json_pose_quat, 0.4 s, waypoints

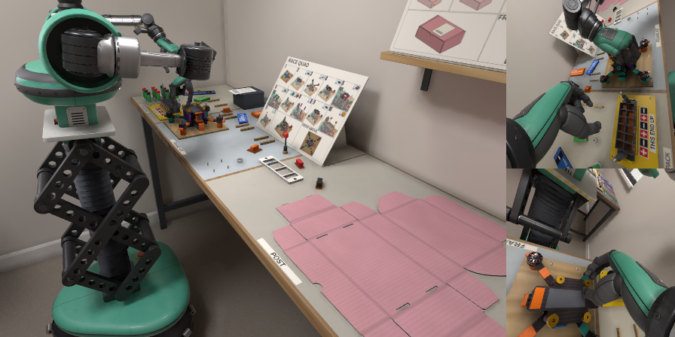R 357 135 94, 0 1 -100, -94 35 1, 21, tips 15 29 124, 23 65 125, 7 65 125, -10 40 66, -21 39 59. L 384 354 185, 0 0 -100, -64 77 0, 21, tips 15 -22 125, 16 -72 125, 6 -44 75, -10 -40 66, -21 -39 60. Base. Camera 2 -1163 494, 40 79 -47, 89 -46 -1
{"right": {"position": [0.357, 0.135, 0.094], "rotation": [0.001, -0.570, 0.822, 0.005], "gripper": 0.021, "thumb": [0.015, 0.029, 0.124], "index": [0.023, 0.065, 0.125], "middle": [0.007, 0.065, 0.125], "ring": [-0.010, 0.040, 0.066], "little": [-0.021, 0.039, 0.059]}, "left": {"position": [0.384, 0.354, 0.185], "rotation": [0.002, -0.337, 0.941, -0.002], "gripper": 0.021, "thumb": [0.015, -0.022, 0.125], "index": [0.016, -0.072, 0.125], "middle": [0.006, -0.044, 0.075], "ring": [-0.010, -0.040, 0.066], "little": [-0.021, -0.039, 0.060]}, "base": [0.000, 0.000, 0.000]}

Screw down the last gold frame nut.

{"right": {"position": [0.356, 0.136, 0.095], "rotation": [0.002, -0.702, 0.712, 0.001], "gripper": 0.022, "thumb": [0.015, 0.028, 0.124], "ring": [-0.010, 0.040, 0.065]}, "left": {"thumb": [0.016, -0.022, 0.125], "index": [0.015, -0.071, 0.125], "middle": [0.005, -0.044, 0.075], "ring": [-0.010, -0.040, 0.067]}}
